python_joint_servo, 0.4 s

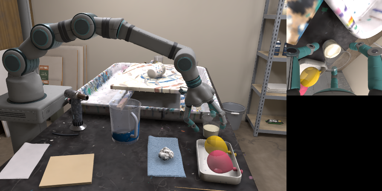R joints 0 52 11 47 7 45 -16, 869 -42 63, 43 9 -90, 88 19 43, 102, tips 0 -61 179, 53 30 179, -53 31 179. Camera 732 -948 486, -15 93 -33, 99 16 1
arm.servo_j([0.000, 0.912, 0.191, 0.812, 0.126, 0.789, -0.280])
arm.gripper.move(0.102)
arm.move_thumb(0.000, -0.061, 0.179)
arm.move_index(0.053, 0.030, 0.179)
arm.move_middle(-0.053, 0.031, 0.179)

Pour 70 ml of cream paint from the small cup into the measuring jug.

arm.servo_j([-0.001, 0.930, 0.190, 0.800, 0.127, 0.780, -0.281])
arm.gripper.move(0.103)
arm.move_index(0.053, 0.031, 0.179)
